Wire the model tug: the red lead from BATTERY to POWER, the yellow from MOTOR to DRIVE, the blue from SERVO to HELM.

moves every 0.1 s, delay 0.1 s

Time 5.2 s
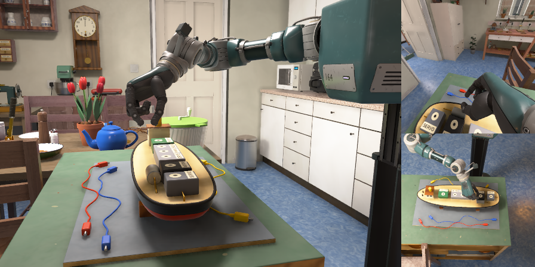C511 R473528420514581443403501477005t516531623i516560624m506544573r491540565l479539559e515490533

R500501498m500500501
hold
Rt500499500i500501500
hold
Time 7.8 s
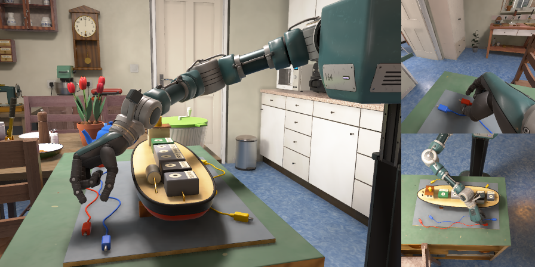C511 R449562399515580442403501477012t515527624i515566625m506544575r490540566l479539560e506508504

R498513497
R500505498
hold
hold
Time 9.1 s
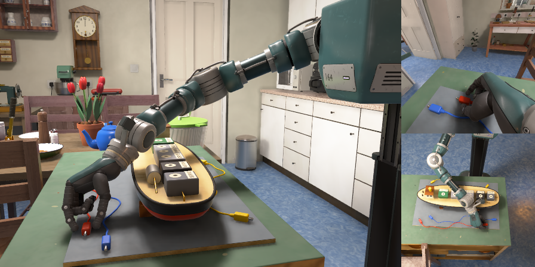C511 R446574398514580441402500478012t515527624i515566625m506544575r490540566l479539560e507513498

R501502499
hold
Rt499499500
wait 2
Rt499504500i500496500
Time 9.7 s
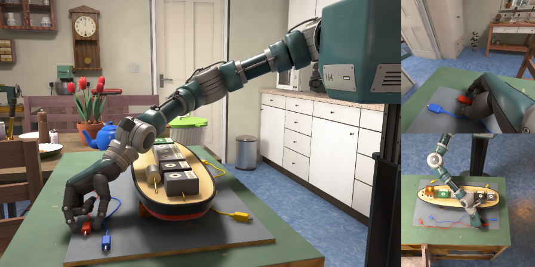C511 R446574398513580441402500478013t516527624i515566625m506544575r490540566l479539560e507513498

hold
R502501499i500495500
Rt499504500i500495500
Rt499504500i500495500
Rt499504500i500494500
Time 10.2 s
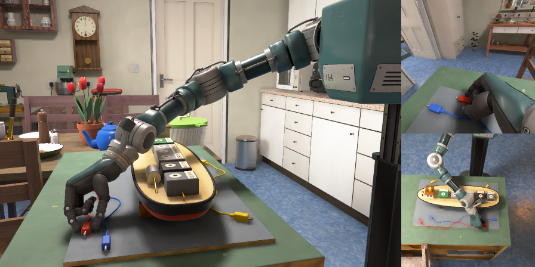C511 R446574397513580441402500478007t516530624i515561626m506544574r490540566l479539560e507513498

Rt499505500i501494500
Rt500510497i502489496m500500499r500500499l500500499
Rt501520492i504480491m500500497r500500497l501500497
Rt502529488i505473486
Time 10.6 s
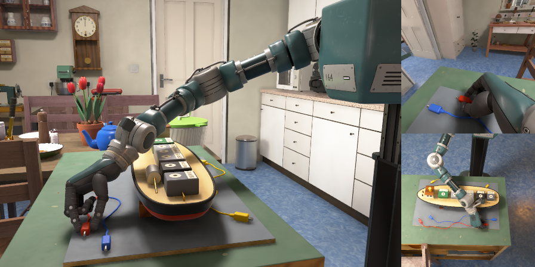C511 R446574397513580441402500478004t516532625i516558626m506544574r490540566l478539560e507513498

Rt502528488m500500497r500500497l501501497
Rt502528488m500500497r500500497l501500497
Rm500500497r500500497l500500498
Rm500500497r500500497l500500498
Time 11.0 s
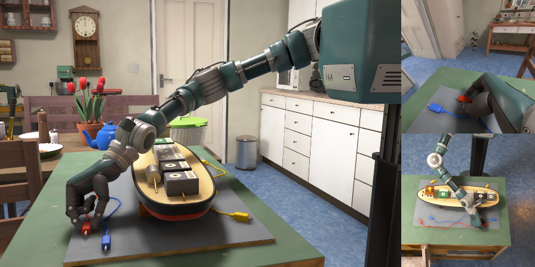C511 R446574397514580441402500478002t516533624i517557625m506544570r490540562l479540556e507513498

hold
R501500500m500500497r500501497l500501498
R500498500502500501500
R499493500504499503500t503527489m500500497l500501498
R498485500507496506500t502520493i503480492m500500497r499501498
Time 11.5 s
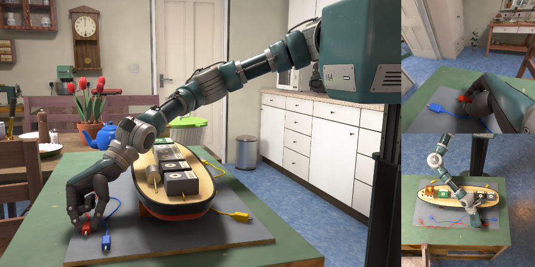C511 R446574398513580442402500478002t516533624i517557625m506544566r491541558l479540553e507513498

R498477501510494508500t502513496i501487495
R500472503513493510500m500501498r499501499l500501499
R504471507514493511500t504512496r500502499
R509472510514492512500
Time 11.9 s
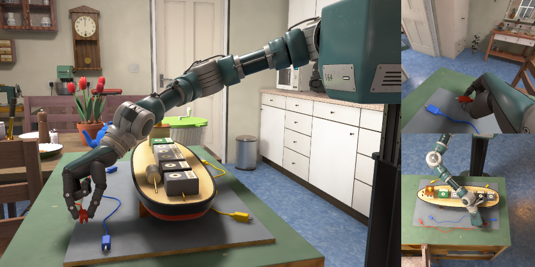C511 R445566399508588453405494471003t515533624i517558626m506544563r490541556l478541551e505506499

R512473512514492511500e496474511
R514475513515492511500t502516495i503484494e497474511
R516477514515493511500t501519494i503482493e498476510
R518480515515493511500t501522492i504479491e500479512
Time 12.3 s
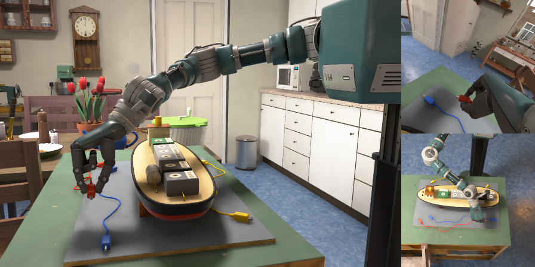C511 R448556405497596472410486459003t517533624i516558626m506545562r490543556l478542551e503496503

R519481516514492511500t502524491i505476489e501479513
R520483517514492511500t502526489i505474487e502481513
R521484517514492511500t502527489i505473487e502480511
R521485517515492511500
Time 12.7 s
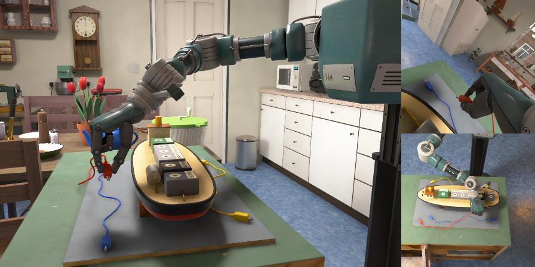C511 R454548412484598491418481446002t517534624i516557625m506545562r490543556l478542551e504488509

R521486517515492511500i505473487
R522487518515493511500
R522488518514493511500
R522489519514493511500
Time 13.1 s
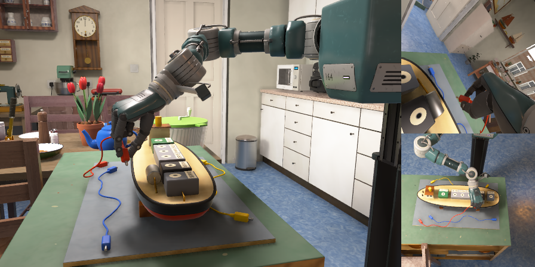C511 R462542420468594508427481434002t517533624i516557625m506545562r490543556l478542551e505481513

R522490519515492511500
R522491520515492511500e505484509
R522493520515493511500e504485508
R522495521514493511500e505490509
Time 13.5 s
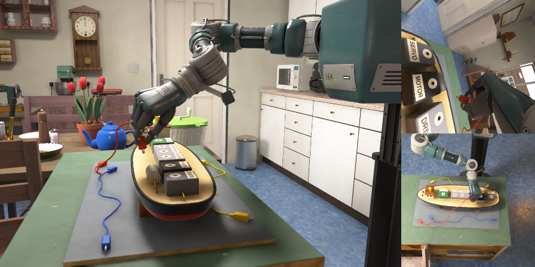C511 R470538429452585522438484423002t517533624i516557625m506545562r490543556l478542551e506475517

R521497522514493511500e505493510
R519501523514493511500t502524490i504476489e505496509
R515505521514493510500t502526489i505474488e503496506
R510508516512494508500t502524491i504476489e502500504
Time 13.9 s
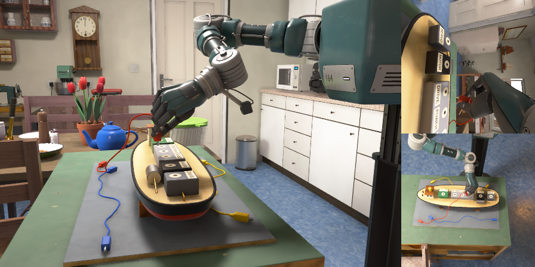C511 R477536439437571531448491415002t517534624i516557625m506545562r490543556l478542551e508472521

R505508510508496506500t501516495i501483493
R502506505504498503500t501512496i502487495
R501503501502499501500
R501501500
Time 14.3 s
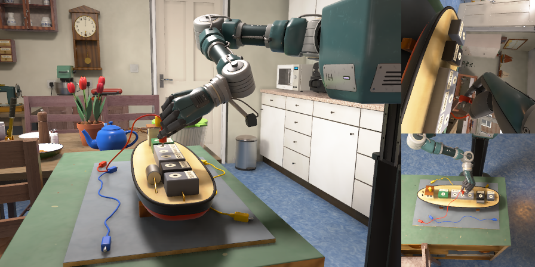C511 R479539445429561535454497411003t516533624i516558626m506545562r490543556l478542551e509472522

hold
hold
hold
R501500499500500501500
hold
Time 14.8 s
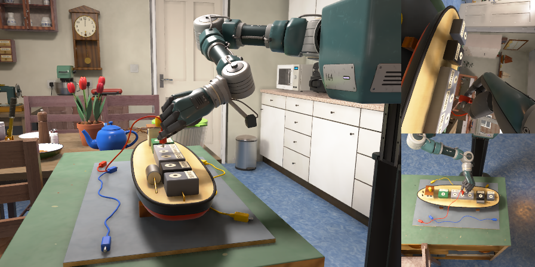C511 R479539445429561535454498411003t516533624i517558626m506545562r490543556l478542551e509472522

hold
hold
R501500500501500500500
R502502501502500501500
R502503501
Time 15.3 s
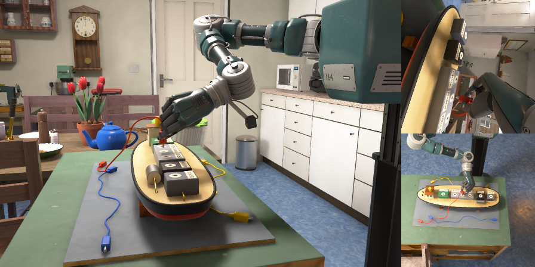C511 R479539445428560536454498411003t516533624i517558626m506545562r490543556l478542551e509473522

R502504501501500501500
R501504501501500501500
R501504500
R502505499
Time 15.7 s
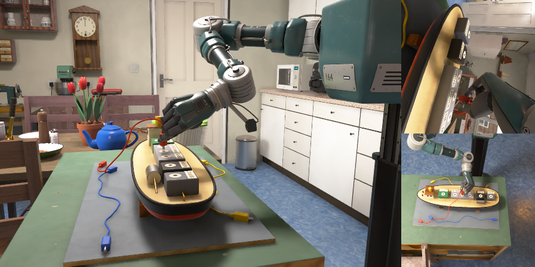C511 R479541446428558537454499411003t516533624i517558626m506545562r490543556l478542551e509474522

R502505499
hold
hold
Rt503515496i502483494
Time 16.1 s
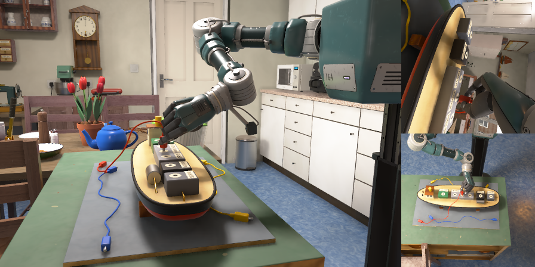C511 R479542446427558537454499411003t516533624i516558626m506545562r490543556l478542551e508475521

Rt503518494i503481492
Rt504521493i504478491
Rt503524491i504476489
Rt504527489i505474488
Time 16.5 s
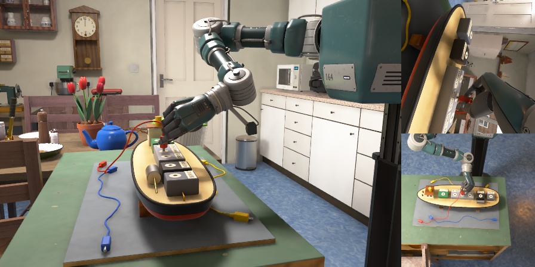C511 R479542446427558537454499411003t516533624i516557625m506545562r490543556l478542551e508475521

Rt504528488i505473487
R501502499
R501503500501500500500
R501505500
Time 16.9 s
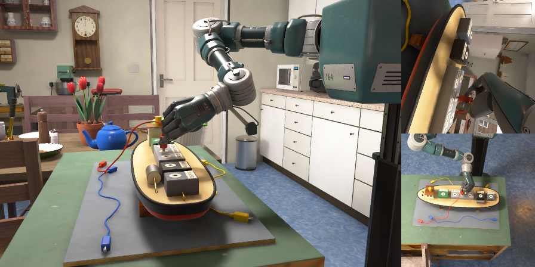C511 R479542446427558537454499411002t516534624i517558626m506545562r490543556l478542551e508475521

R501506500
hold
R502504501
R501503501
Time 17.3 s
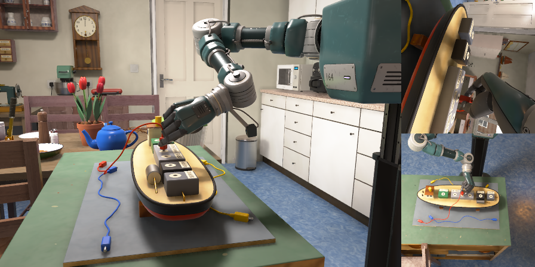C511 R479543446427558537455499411002t515534624i517558626m506545562r490543556l478542551e508476521

R501501500
R501500500t506526489
R501500500
hold
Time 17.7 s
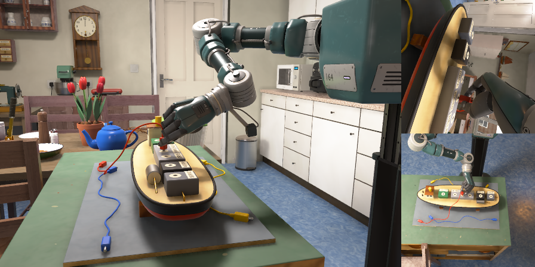C511 R479543446427558537455500411002t516534624i517558626m506545562r490543556l478542551e508476521

hold
R502503500499501500500t505529487i506469484
R502505501t505532485i506467482
R502507501499500500500
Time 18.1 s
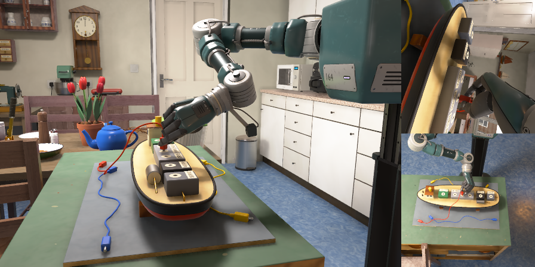C511 R480543446427558537454499411002t516534624i516558626m506545562r490543556l478542551e508476521

R502509501e500502502
R501511502
R501511502t507532485
hold
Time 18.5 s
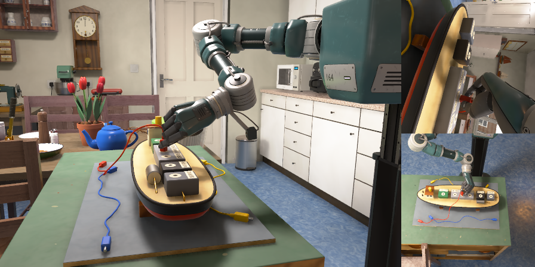C511 R480545446427558536454497411002t515535624i516558626m506545562r490543556l478542551e508477521

hold
R501502501
R501497500
R501496500
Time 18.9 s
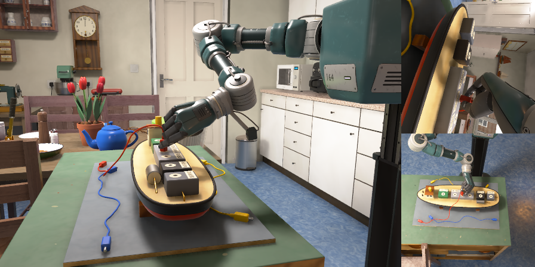C511 R480545446427558536454498411002t515535624i516558626m506545562r490543556l478542551e508477521

R501496500
hold
hold
hold
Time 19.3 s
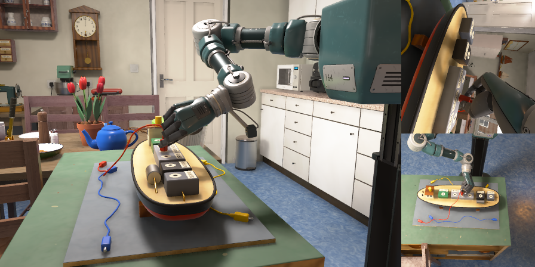C511 R479544446427559536454499411002t518534624i516558626m506545562r490543556l478542551e508477522

hold
R501500499
R501502498t503525490i505474488
Rt501509497i501491497
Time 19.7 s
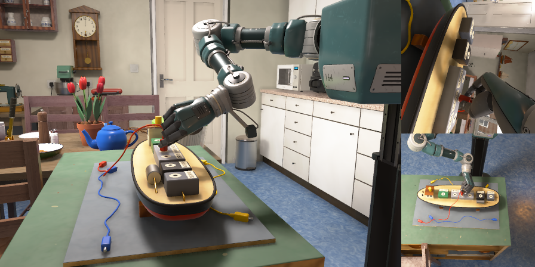C511 R479544446427558536454498411002t518534624i516558626m506545562r490543556l478542551e508477522

R501502499t501500500i500501500
Rt501499500i500501500
Rt501499500i500502500
R501501499t501498500i500502500
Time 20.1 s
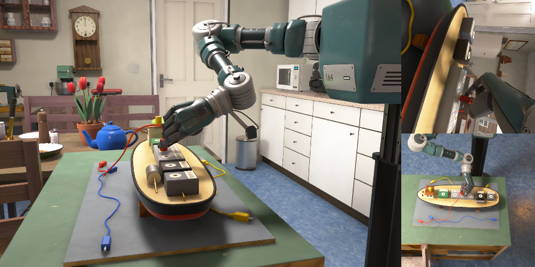C511 R479545446427558536454498411005t517532624i516560626m506545562r490543556l478542551e508477521

Rt500495500i500506500m500500502r500499501l500499501
Rt499494500i500506500r500499502
Rt498497500m500499507r500499505l501498505
Ri499502500m500499504r500499504l501499504
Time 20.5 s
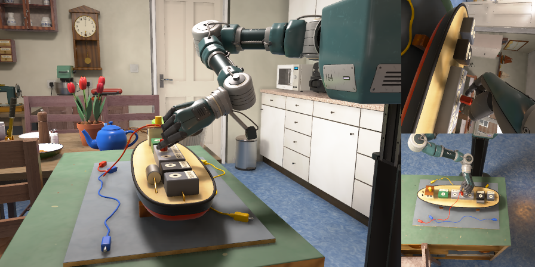C511 R479545446427558536454498411013t517527624i516566626m506545564r490542557l478541552e508477521

Rm500499507r500499506
R501499499t499500500m500500505r500499505l501499503
Rm500500505r500499505
R501498499r500500502l500499503
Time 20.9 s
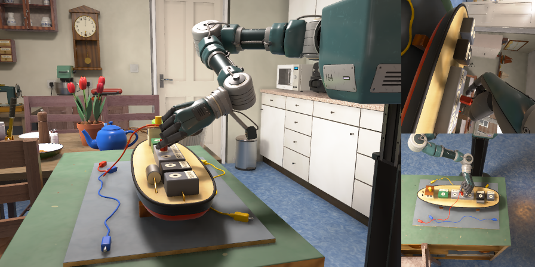C511 R479545446427558536454498411013t515527624i515567626m506543572r490540564l479539557e508477521

R501497499r500500501
R503491499
R505484499l500501501e502488502
R505472499500501500500e504481503
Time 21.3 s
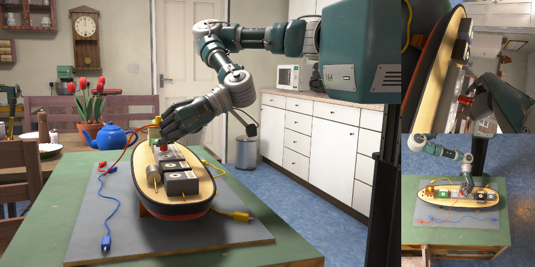C511 R480543446427558536454498411013t515527624i515567626m507543574r490540566l478538559e508477521

R501462501499504500500e506475506
R491458508499508500500e509473511
R479460515498512499500e512474513
R468468522498516498500
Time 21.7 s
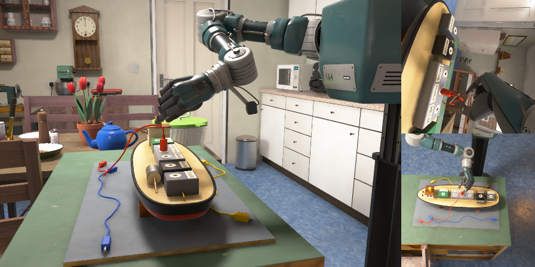C511 R478528448430559541448497415013t515527624i515567626m507543574r490540566l478539560e510467523

R462476526498518498500
R457484530498518499500
R456491531497518499500e505500506
R455498532497519498500e502501503
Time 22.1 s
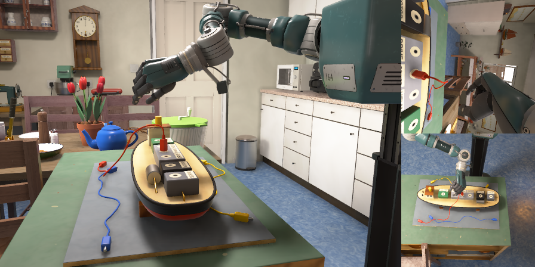C511 R463519460444563554429496430013t515527624i515567626m507543574r490540566l478539560e515462528

R456502531497519498500e498504498
R457507531498518499500e496507497
R458511532498518499500e494510495
R459516532498518499500e492513492
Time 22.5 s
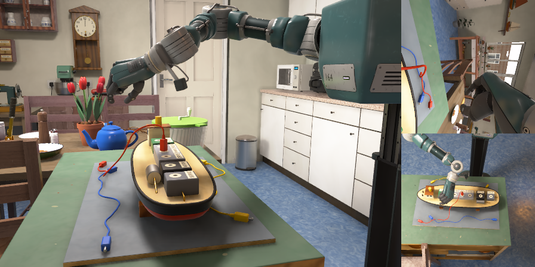C511 R445521473461567564413496451013t515527624i515567626m507543574r490540566l478539560e514463529

R460520532497518498500e490514488
R463526531497518499500
R467530530497519499500
R472536528498518499500
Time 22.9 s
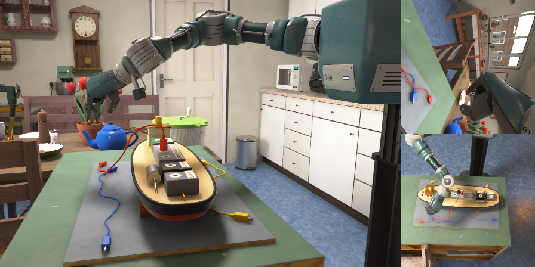C511 R429530487481570568403497476013t515527624i515567626m506543574r490540566l478539560e511468524

R476540526497518498500
R483545523497517498500e488530477
R490547519498516499500e490531476
R498547514499512500500e493529480
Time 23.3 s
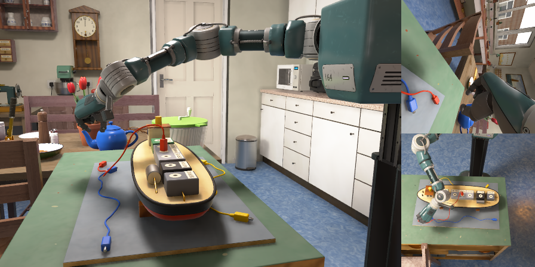C511 R421547498501573568400500501013t515527624i515567626m507543574r490540566l478539560e506479516

R503544510499508500500
R505535507499504500500
R507528504
R506518501
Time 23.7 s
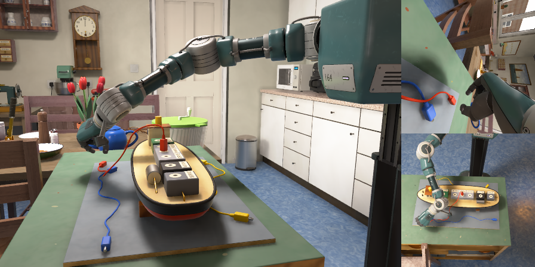C511 R421564502508574566401500512013t515527624i515567626m507543574r490540566l478539560e504490510

R505511500
R502504499
hold
hold
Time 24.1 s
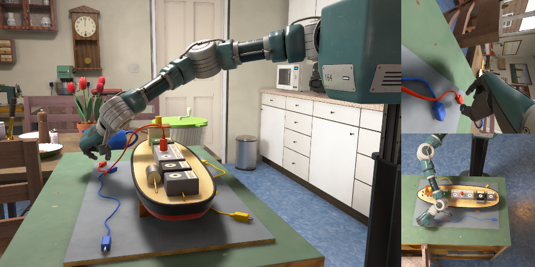C511 R422568502508574566401500511013t515527624i515567626m507543574r490540566l478539560e504493510

hold
R502499500
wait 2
R501499499
hold
R501501499
R501504501
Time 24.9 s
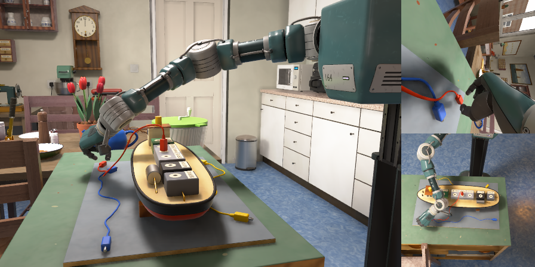C511 R422568502508574566401500511013t515527624i515567626m507543574r490540566l478539560e504493510

R501507501
R501510501
R501510500
R502508500
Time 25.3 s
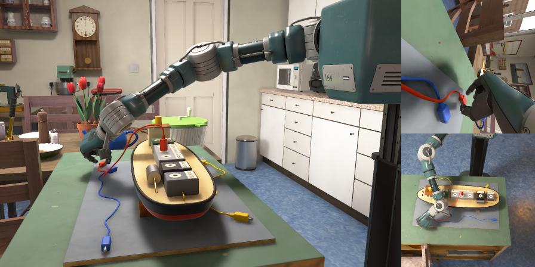C511 R422572503508574566401500511013t515527624i515567626m507543574r490540566l478539560e505495509

R502505499
hold
hold
hold
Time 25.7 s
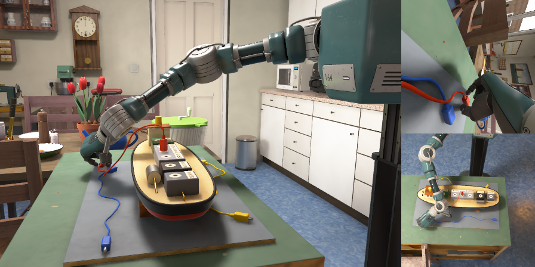C511 R422573503508574567401500511013t515527624i515567626m507543574r490540566l478539560e505496509

Rt501505500i501493499
Ri501493500
hold
Rt500504500i501494500
R502501500t500504500i501492499
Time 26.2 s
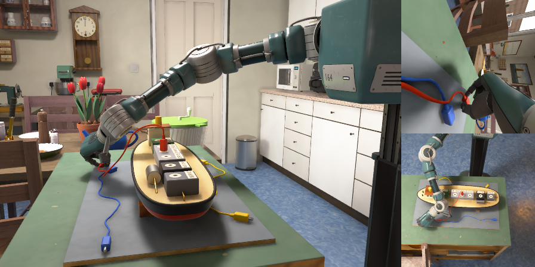C511 R422573503507574567401500511007t515531624i515563626m507543574r490540566l478539560e505496508

Rt500504500i501491499
Rt500501500i501495499
Rt501511496i502486495m500500499r500500499l501500499
Rt502521492i504476490m500500497r500500497l501500497
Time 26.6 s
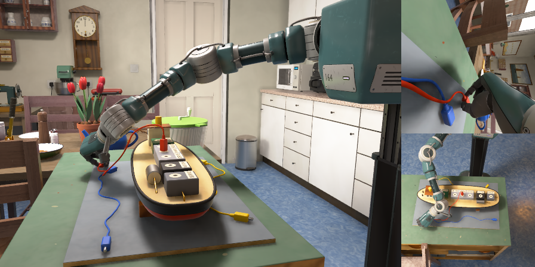C511 R422573503507574567401499511004t515533625i515560627m506544574r490540566l478539560e505496508

Rt503528488i506470486
Rm500500497r500500497l501500497
Rt506526489i500471485m500500497r500500497l500500498
Rt509526489m500500497l500500498
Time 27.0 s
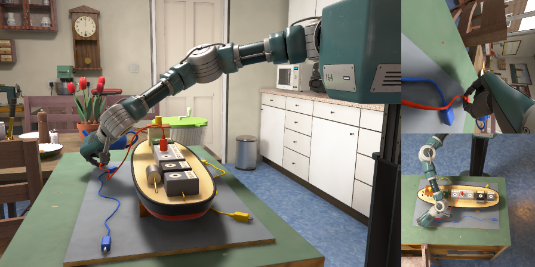C511 R422573503507574567401499511001t511535624i516558626m507544570r490540562l479539556e505496508

R502501501i505472486m500500497r500500497l500500498
hold
R502501501500501500500m500500497r500501497l500501498
R503498500499501501500
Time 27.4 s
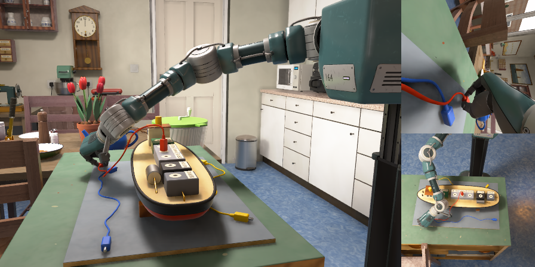C511 R422573503507574567401499511001t515534624i517558626m507544567r491540559l479540554e505496508

R503494500497503502500m500500497l500501498
R505486499493505505500m500501498r499501499e502489511
R506476498490507509500t505521492i503479491m500501498r499501499l500501498e504484518
R510471497488508511500t504513496i501487495e506482523
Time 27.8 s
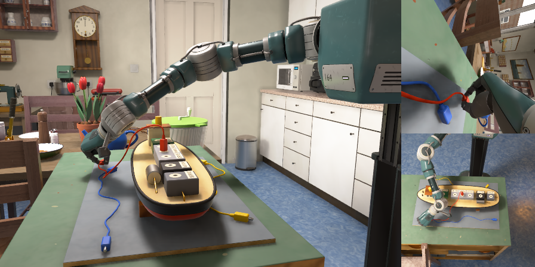C511 R423570503507579561401495516002t515534624i517558626m507544564r490541557l478541552e505495511

R512471496487509511500r500501499l500501499
R514472494486510511500
R516473493486510511500r500501499
R517473493487510511500t501517494i503483494
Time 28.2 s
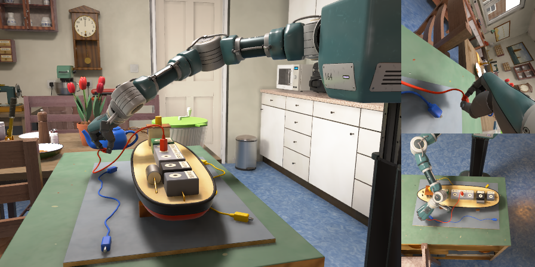C511 R428559500500589545406484531003t518534624i516558626m507545563r490542556l478542551e508488521

R518475492487510511500t501520493i503481493
R519476491486509512500t501522491i504478491
R520477491486509512500t502525490i505475489
R521478492487510511500t501523491i504477490e511494516
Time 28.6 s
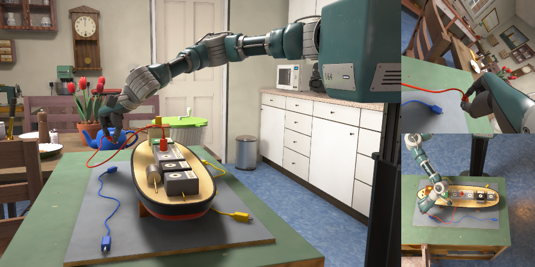C511 R434550497489595528414477546002t517534624i516558626m507545563r490543556l478542550e513485531

R521479491487510511500t502524490i505475489
R522480490487509511500t502527489i505473487
R523481489486509511500t502528488i504471486
R523481490486510511500t502525490i505474489
